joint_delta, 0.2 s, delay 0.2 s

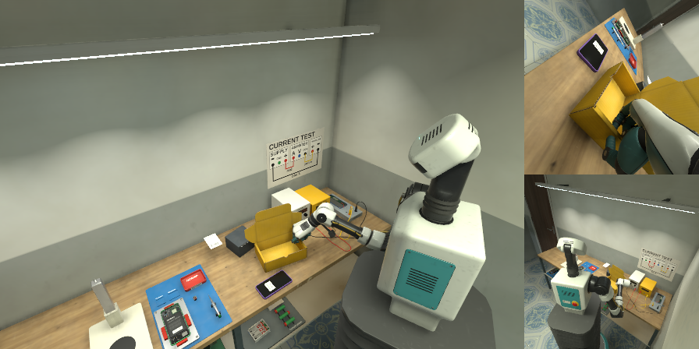R joints 2 21 103 40 -68 -60, 463 -286 49, 28 -19 -94, 55 83 0, 0, tips 18 36 106, 18 56 108, 6 45 63, -10 42 56, -22 42 51. Torso joints 426. Base. Camera 57 614 999, 49 -72 -50, -84 -54 -4

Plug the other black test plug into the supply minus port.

R372561597453581649501t501512494i503488493m500500500r500500500l501500500
